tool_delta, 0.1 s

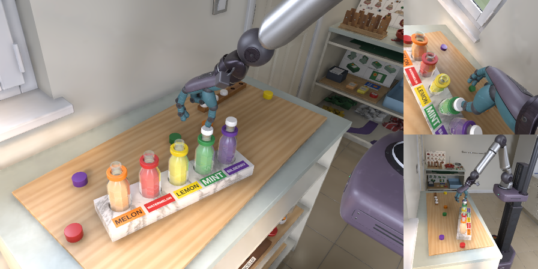R 18 453 665, 0 100 0, -90 0 43, 49, tips 15 15 124, 23 79 126, 6 78 125, -10 41 65, -21 39 59. Base. Camera 1491, 4 60 80, 100 -7 0

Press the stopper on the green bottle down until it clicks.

R500499515500500500499t500500500i500500500m500501500r500499500l501500500 B500500500
